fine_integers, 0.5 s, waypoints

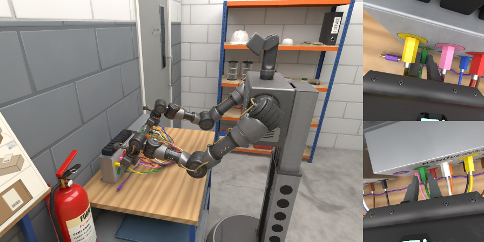R 719 -119 123, 49 -1 -87, -1 -100 0, 22. L 725 224 59, 48 -1 -88, -1 -100 0, 15. Base. Camera 211 1125 771, 20 -90 -40, -98 -21 0
71896,-11938,12313,30351,-223,7999,2192,72456,22449,5904,30400,-158,7683,1519,0,0,0

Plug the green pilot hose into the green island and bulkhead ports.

71865,-11981,12344,30350,-221,7992,2192,74468,22402,5957,30231,-182,8365,37,39,0,-2
